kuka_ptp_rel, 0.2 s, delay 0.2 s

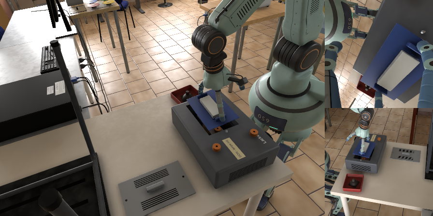R joints 17 2 117 3 66 3, 289 -92 160, -28 7 -96, 89 -35 -28, 142, tips 0 -85 145, 76 44 144, -76 43 144. Torso joints 138. Base. Camera 825 254 664, -46 -60 -65, -74 67 -9

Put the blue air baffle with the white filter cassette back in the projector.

PTP_REL {A1 0.02, A2 0.10, A3 -0.03, A4 -0.01, A5 -0.04, A6 -0.02}
SET_index({index_x -1.2, index_y -0.7, index_z 0.1})
SET_middle({middle_x 1.3, middle_y -0.1, middle_z 0.1})
